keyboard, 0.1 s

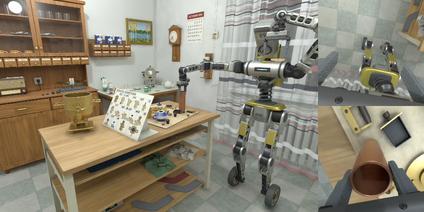R 212 354 1693, 0 100 0, -76 0 -65, 60. L 730 -4 1231, 0 100 0, -62 0 78, 110. Base. Camera 524, 0 27 96, 100 1 0

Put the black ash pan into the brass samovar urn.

R> r9 x10
